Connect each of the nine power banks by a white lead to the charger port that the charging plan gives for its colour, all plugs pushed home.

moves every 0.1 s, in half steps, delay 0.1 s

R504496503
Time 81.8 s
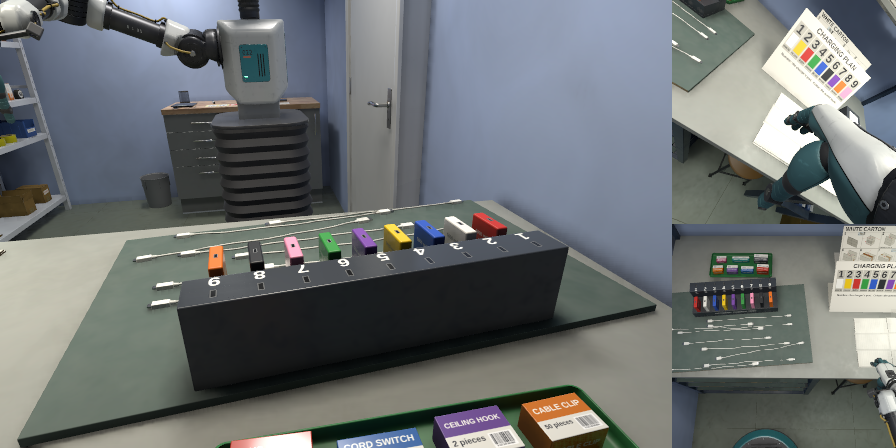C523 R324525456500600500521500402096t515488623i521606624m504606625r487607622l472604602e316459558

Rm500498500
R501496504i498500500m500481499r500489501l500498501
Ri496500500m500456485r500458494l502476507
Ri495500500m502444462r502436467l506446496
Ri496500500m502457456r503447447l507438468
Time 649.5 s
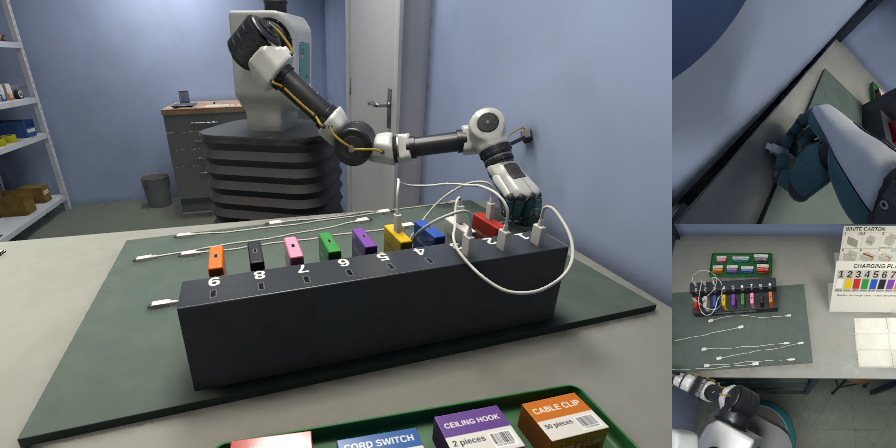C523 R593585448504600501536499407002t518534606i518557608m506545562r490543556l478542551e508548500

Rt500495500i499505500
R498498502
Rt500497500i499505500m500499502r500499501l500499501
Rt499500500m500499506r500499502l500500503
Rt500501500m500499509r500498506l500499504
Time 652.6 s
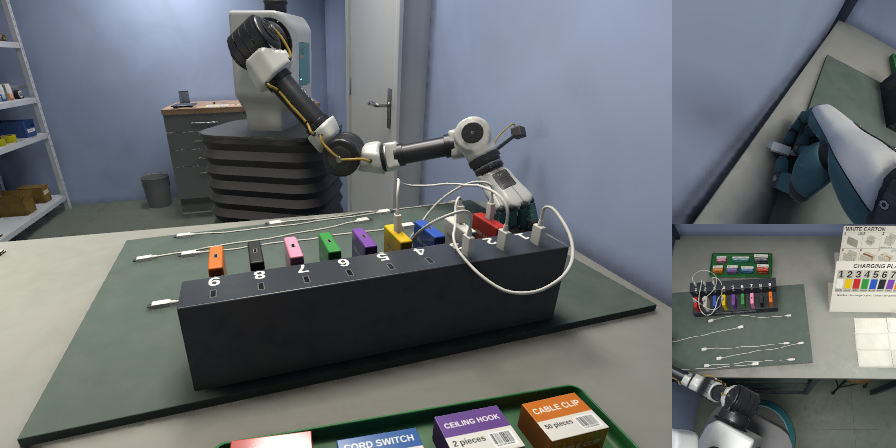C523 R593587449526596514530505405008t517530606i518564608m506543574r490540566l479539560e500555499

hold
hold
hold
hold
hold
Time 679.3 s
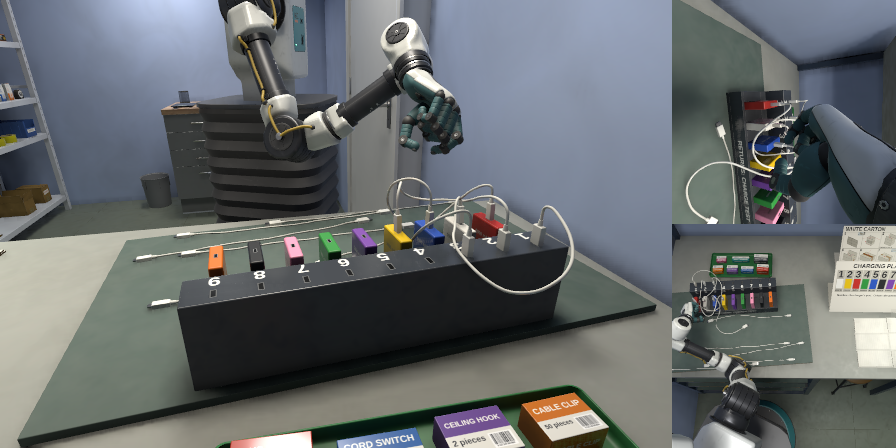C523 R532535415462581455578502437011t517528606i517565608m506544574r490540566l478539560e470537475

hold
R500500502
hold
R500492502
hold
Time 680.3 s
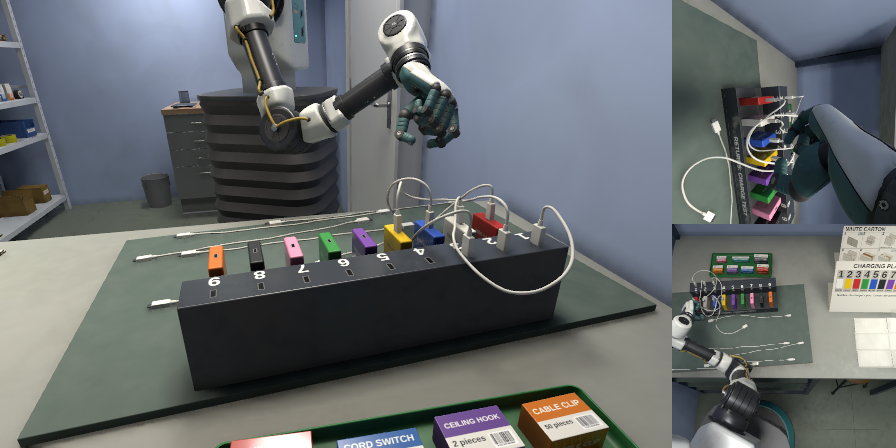C523 R527534413460581457575502434011t517528606i517565608m506544574r490540566l478539560e469536476

B521516442
B524518433
B526519429
B527519427
B526518428
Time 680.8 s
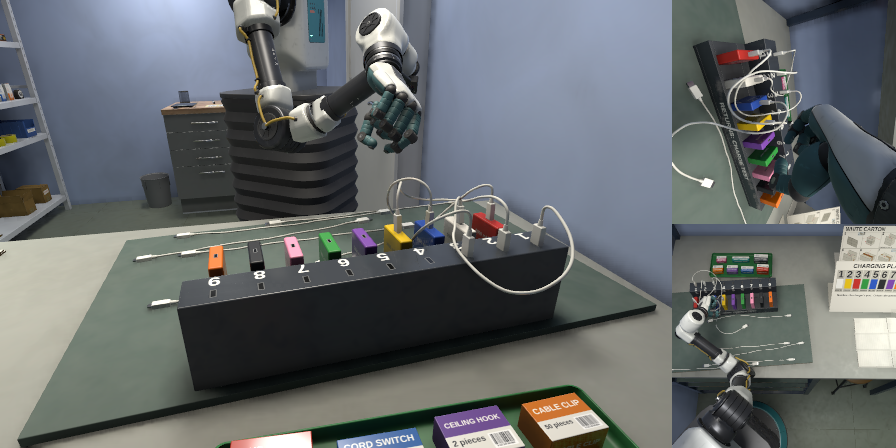C523 R507534404451581468557502418011t517528606i517565608m506544574r490540566l478539560e464536480

B525517432
B523516437
B519514447
B514511459
B510508472
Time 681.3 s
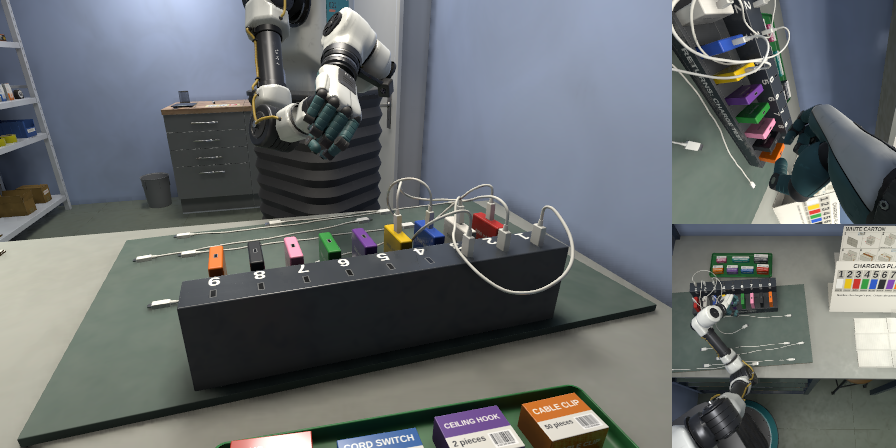C523 R485534400444581481536502407011t517528606i517565608m506544574r490540566l478539560e461536484

B505504486
hold
hold
hold
hold
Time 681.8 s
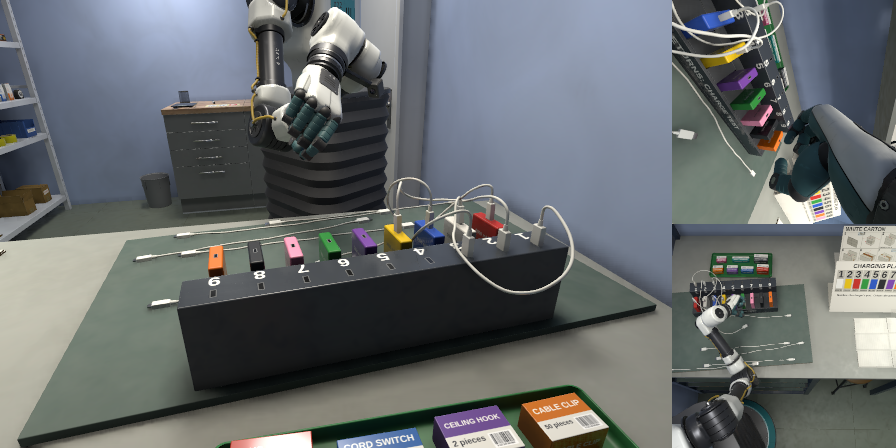C523 R481534400444581483532502405011t517528606i517565608m506544574r490540566l478539560e460536484

hold
hold
hold
hold
R500500502500498500500
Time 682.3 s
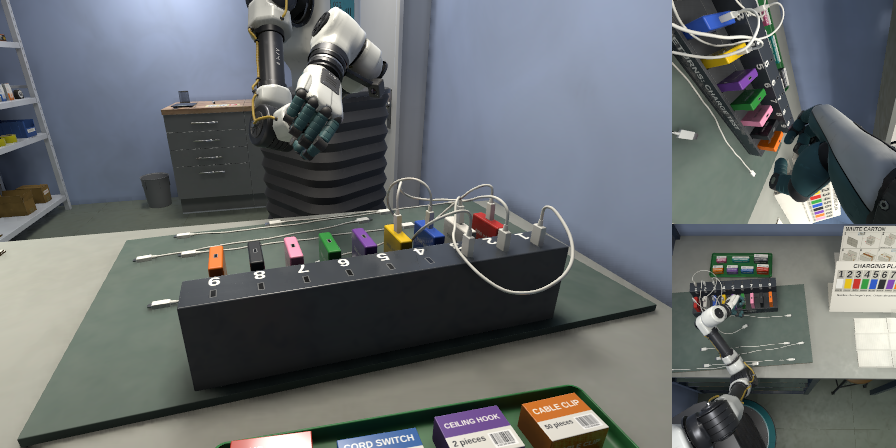C523 R481534400444581483532502405011t517528606i517565608m506544574r490540566l478539560e461536484

R504516499503490496500
R509538494505480495500
R514562490508470489500
R516578493511464486500
R518592503514460478500
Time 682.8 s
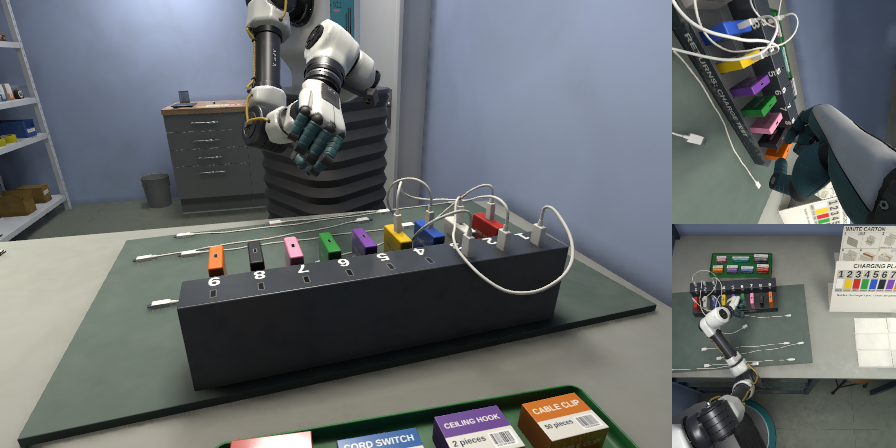C523 R484544398451584478547504412011t517528606i517565608m506544574r490540566l478539560e451537486

R518596514515460474500
R516586523515464472500
R513570527515472474500
R509550526512480478500
R506536521509486483500
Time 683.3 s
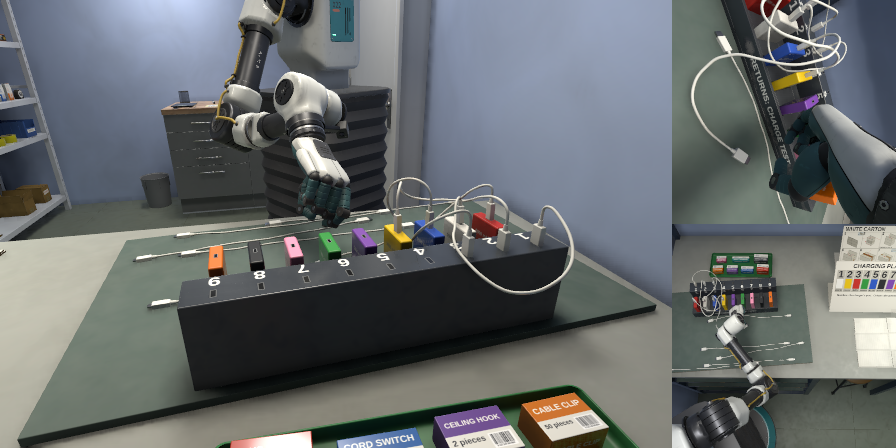C523 R488566402476595479571502430011t517528606i517565608m506544574r490540566l478539560e434535491

R504518513506494489500
hold
hold
hold
hold
hold
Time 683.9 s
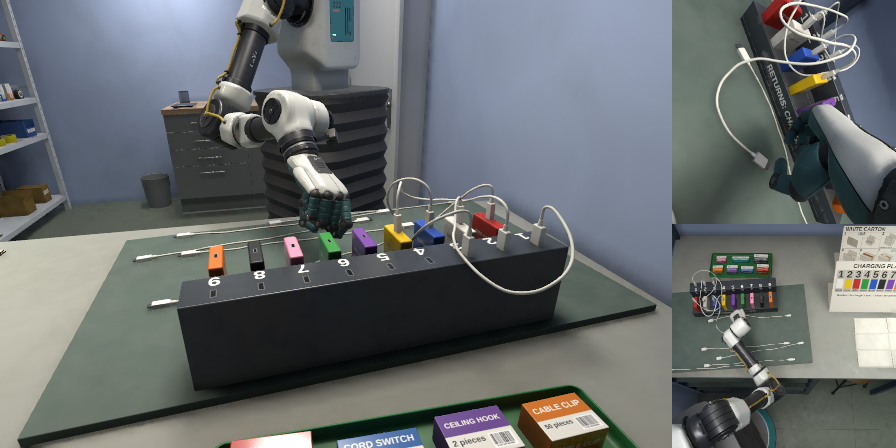C523 R489570404483597481574500433011t517528606i517565608m506544574r490540566l478539560e430534491

R502496500
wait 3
R500508500505500495500
R498520502510500490500
R494534501517502485500
R494540501522502480500
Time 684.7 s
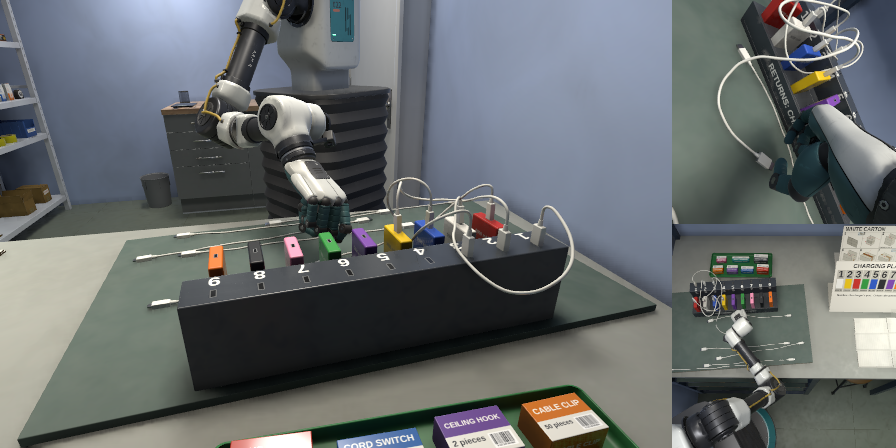C523 R489574404489599488574500432011t517528606i517565608m506544574r490540566l478539560e428532490

R494542501522504482500
R494540501515504485500
R498532502508502491500
R500522502503500496500
R504512503
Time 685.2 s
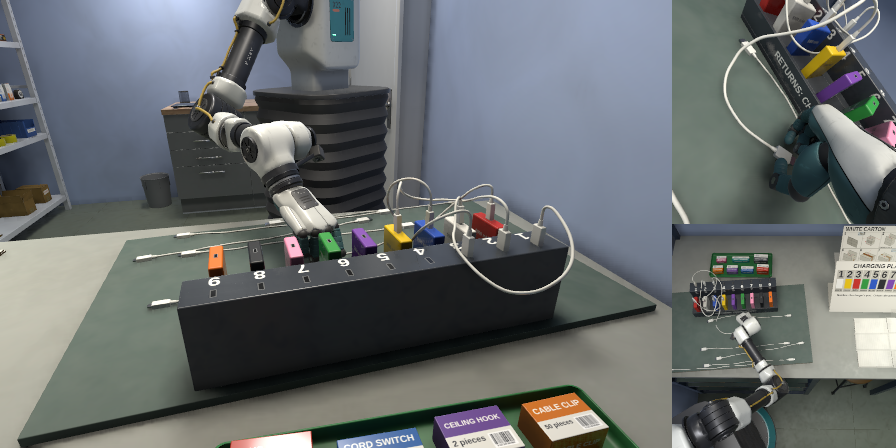C523 R488583405500600499572500431011t517528606i517565608m506544574r490540566l478539560e427531489

R502508502
R502502500500500500500
hold
hold
hold
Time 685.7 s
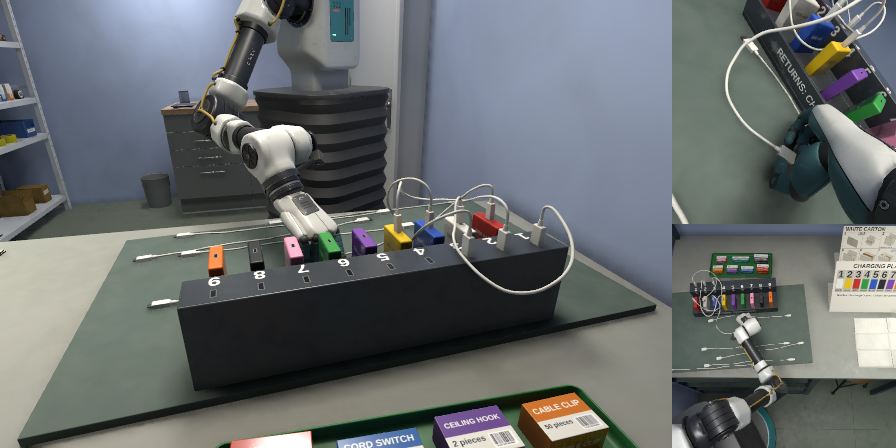C523 R488585404500600500572500431011t517528606i517565608m506544574r490540566l478539560e428532489

Rt500505500i500495500
hold
Ri501495500
Ri501495500
Rt500498499i500499499
Rt500501498i500497498m500500498r500500498l501500498
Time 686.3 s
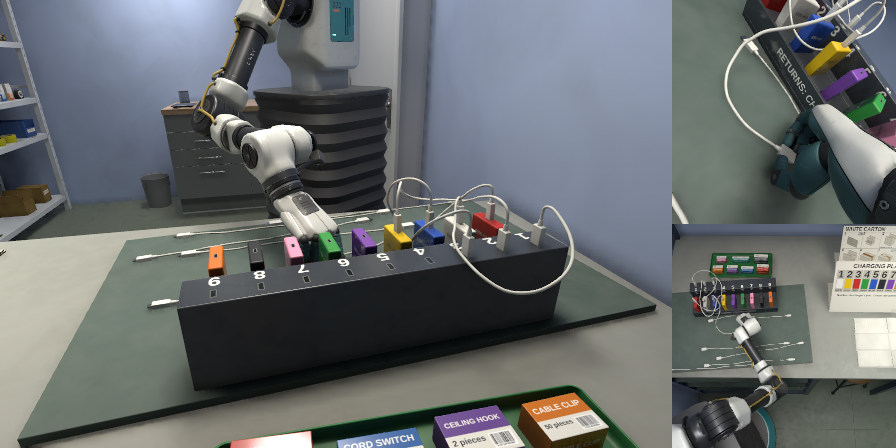C523 R488585404500600500572500431005t517531607i518560608m506544574r490540566l478539560e428532489

R500498502t501505497i501495497m500500497r500500497
Rt501507497i501494497l501500497
Rt501507497i501493497m500500497r500500497l501500497
Ri501492497m500500497r500500497
Rm500500497l500500498
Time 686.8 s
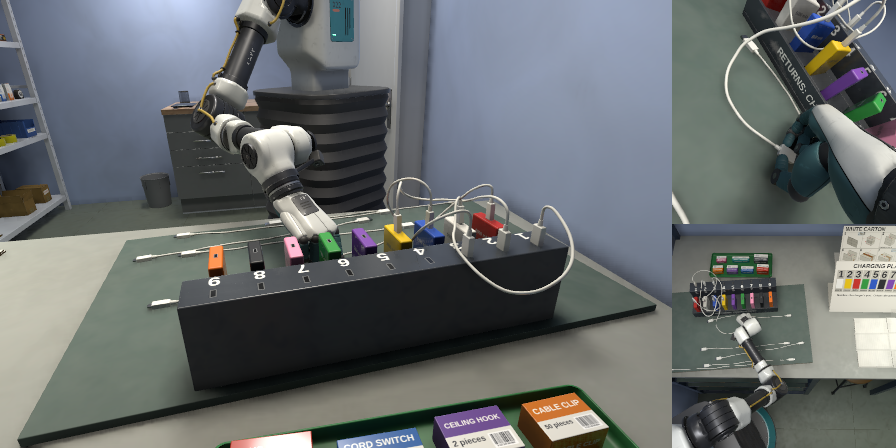C523 R488585405500600500572500431004t518533606i518560608m507544570r491540562l479539556e428532489

Rt500507497m500500497r500500497l500500498
Rm500500497l500500498
hold
Rm500500497r499501497l500501498
hold
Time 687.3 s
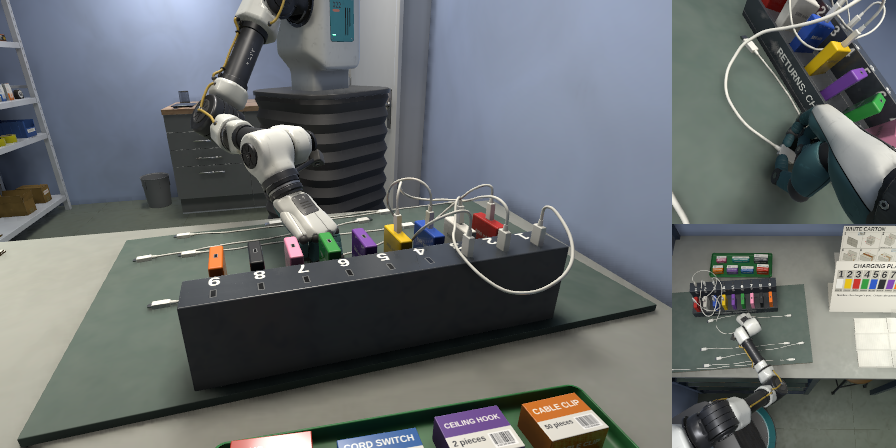C523 R488585405500600500572500431004t518533606i518559608m507544566r491540559l479540553e428532489

R502494502
R502488502m500501498r500501499l500501499
R502482502
R502480502
Rr500501499l500501499
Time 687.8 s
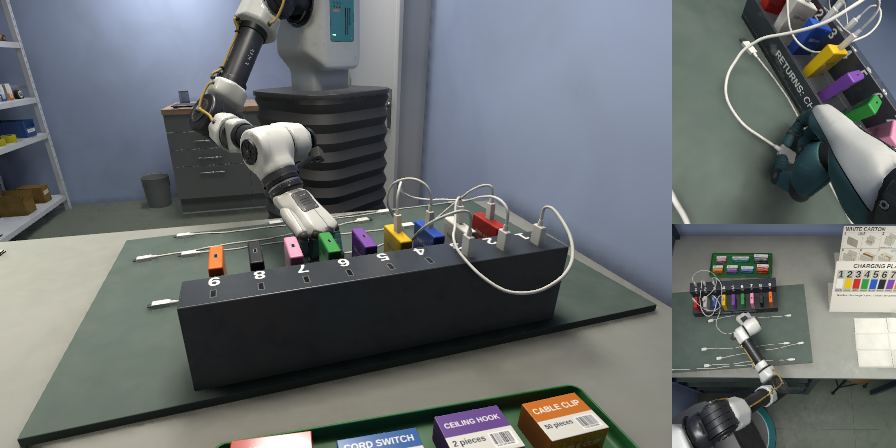C523 R488582405500600500572500431004t518533606i518559608m507545563r490541557l478541552e427531488

hold
R502496500
Rr500502499
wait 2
R506498503500488500500
R509498504500474500500
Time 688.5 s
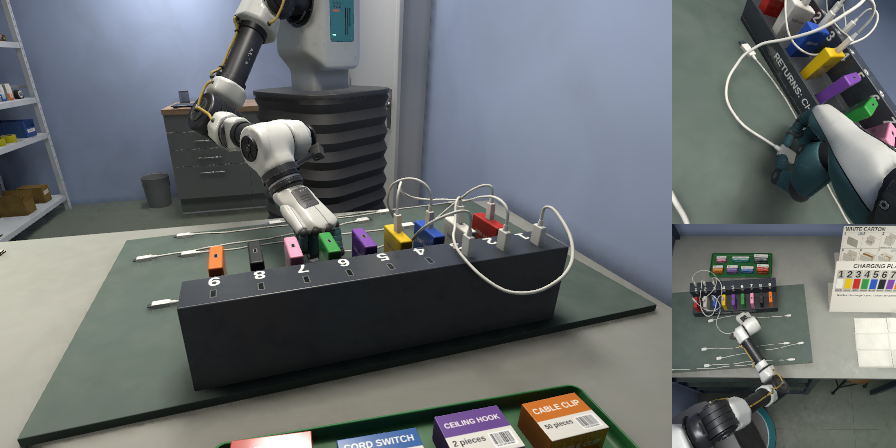C523 R488582405500600500574500433004t518533606i518559608m507545563r490543556l478542551e427530488

R513498507500460500500
R517498507500452500500
R519498508500446500500
R521498508500440500500
R523498508500438500500
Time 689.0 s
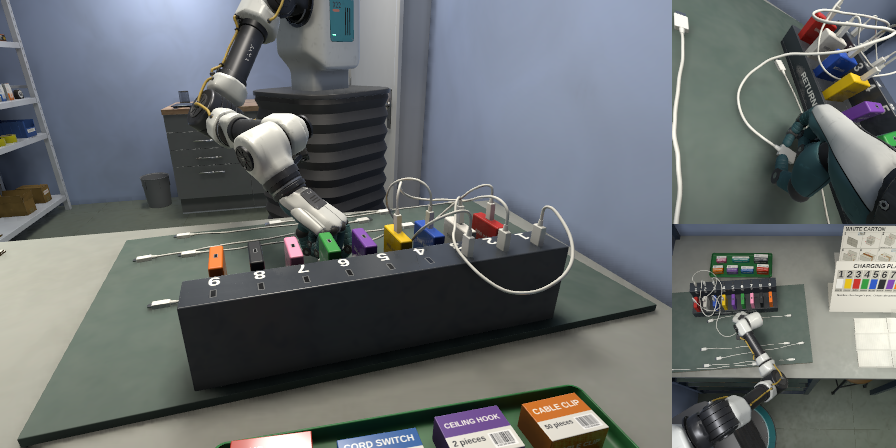C523 R492582406500600500595500469004t518533606i518559608m507545563r490543556l478542551e430528481

R523496508500438500500
R521496508500438500500
R521496508500438500500
R521496508500436500500
R523496508500438500500
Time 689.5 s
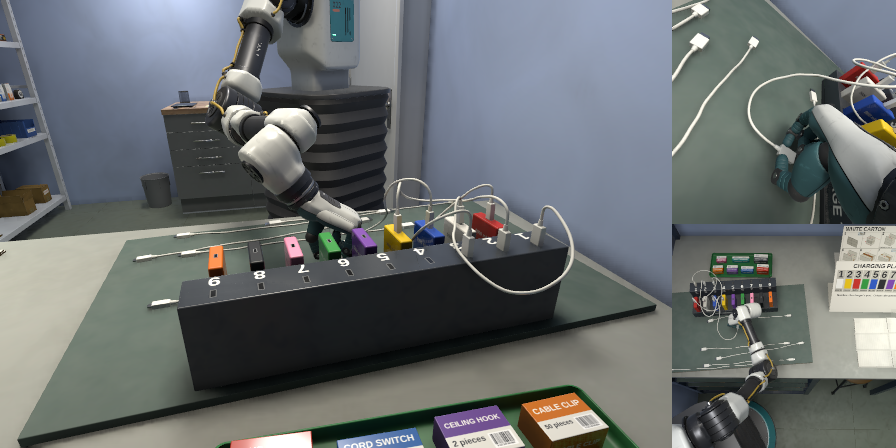C523 R497582407500600500597500523004t518533606i518559608m507545563r490543556l478542551e445526472

R521496508500438502500
R521496508500438502500
R521496506500438502500
R519498508500442500500
R515500507500456500500
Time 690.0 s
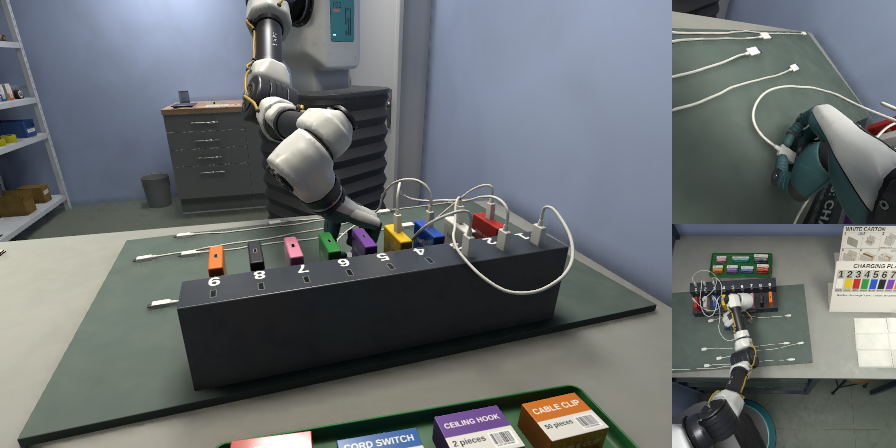C523 R502583408500600500572500569004t518533606i518559608m507545563r490543556l478542551e467518464

R507506505500474502500t500506497i502491495
R501506504
R499504506
hold
hold
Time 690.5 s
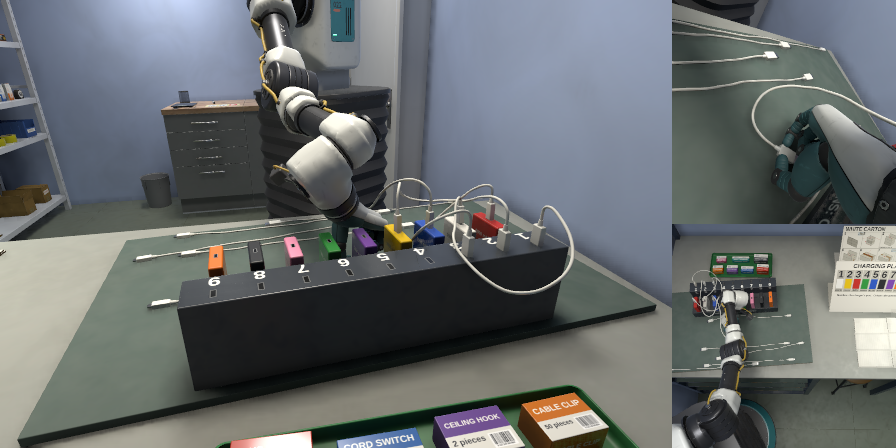C523 R503585409499600500564500577004t518533606i519559608m507545563r490543556l478542551e473514461

hold
hold
hold
R499496506
hold
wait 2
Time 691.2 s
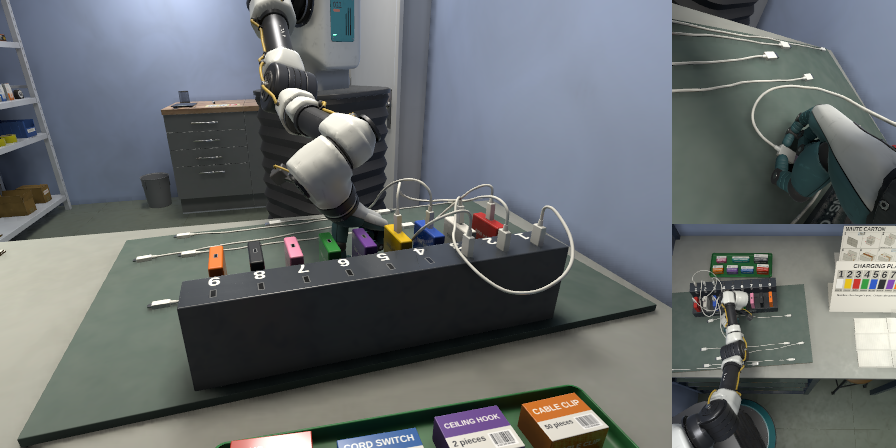C523 R503585409499600500564501577004t518533606i519559608m507545563r490543556l478542551e473514462

Rt500503499i500496498
Rt499500500i500499500
Rt500498500i500502500
Rt500495500i500504500
Rt500495501i500505500
Rt500497500i500505500m500500501
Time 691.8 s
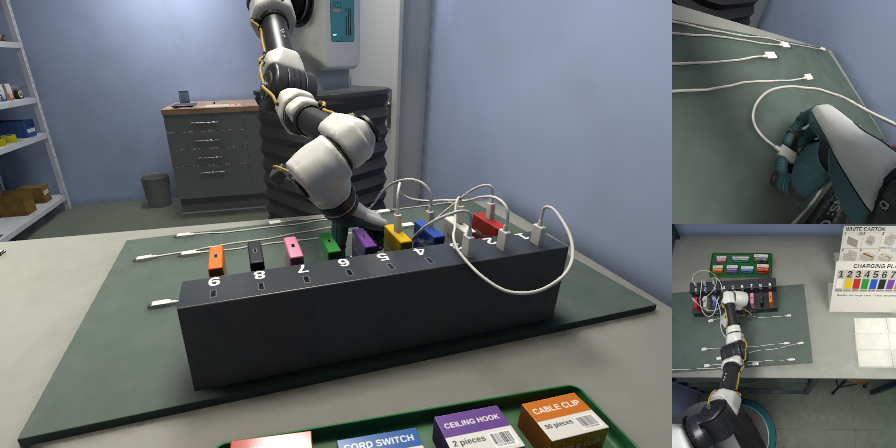C523 R503585409499600500564501577010t518528607i518563608m507545563r490543556l478542551e473514462

Ri499503500m500499505r500499502l500499501
Rt500501499
Rm500499504
Rm500500503r500499502l500500501
Rm500500504r500497504l501499505
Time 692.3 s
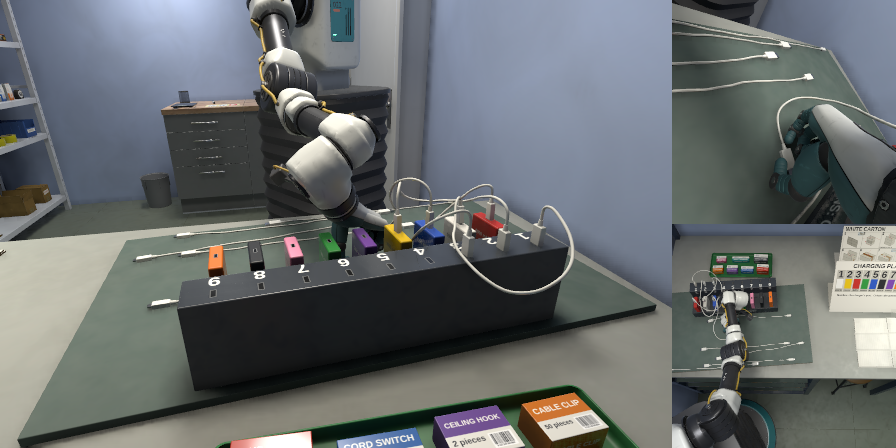C523 R503585409499600500564501577011t518528606i517566608m507544568r490542558l478541552e473514462

Rm500500504r500498506l501498504
Rl500499502
R499494504r500501503l500500502
R499486504r500500502l500500502
R499476504m500500501
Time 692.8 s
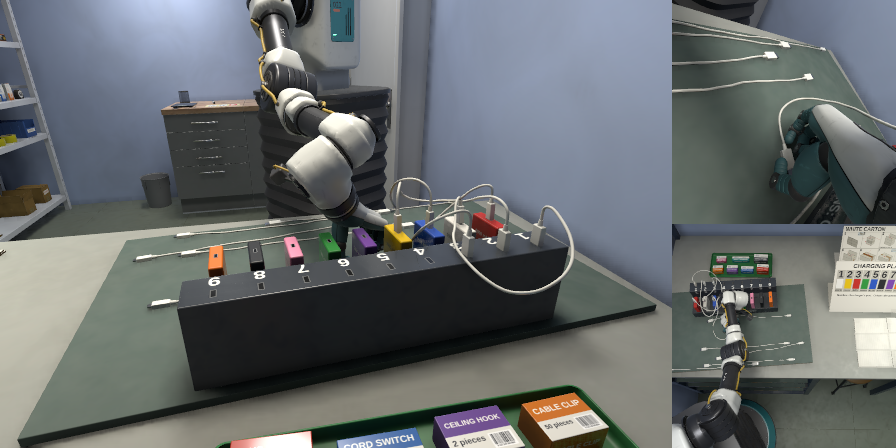C523 R503584409499600500564501577011t518528606i517566608m507544572r490541564l478540557e473515462

R499464504m500500502r500500502l500500502
R499456504
R499454504
R499458504l501499501
R501468504
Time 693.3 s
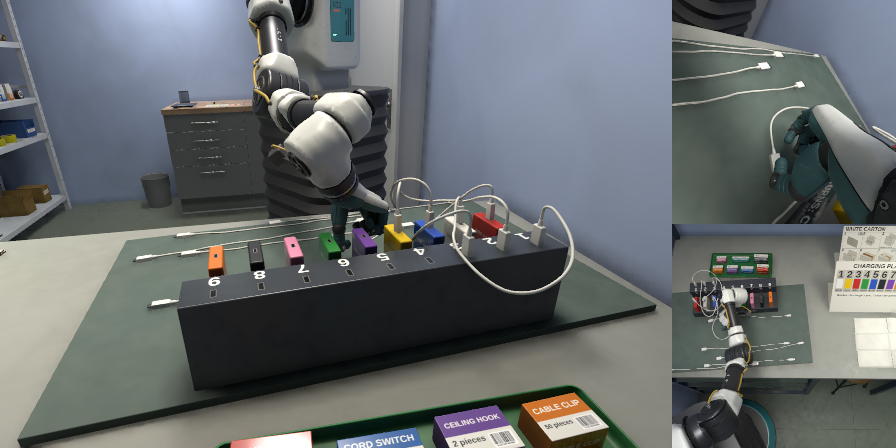C523 R503575409499600499564501577011t518528606i517566608m507544574r490541566l478539559e468517463

R499476504500498500500
R499484504
hold
hold
hold
R491500496497516504500
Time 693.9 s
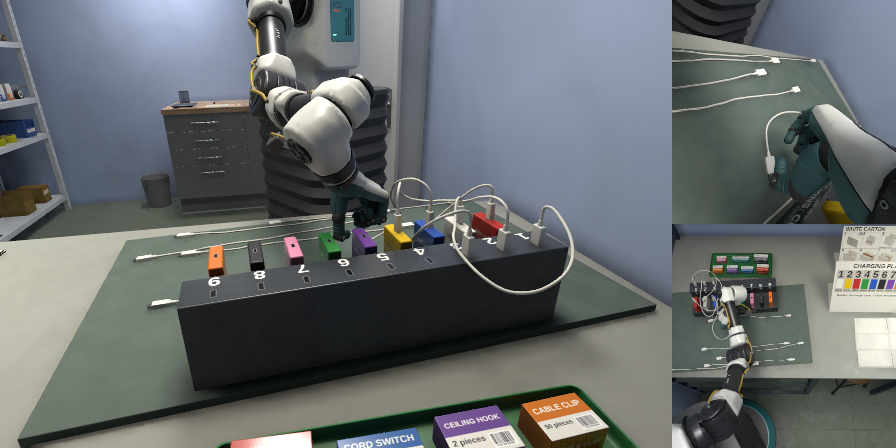C523 R503572409499600500563501578011t518528606i517566608m507544574r490540566l479539559e467517463

R478502490497532507500
R464504485494548509500
R458502484494558511500
R457496488494568509500
R462486495497574506500
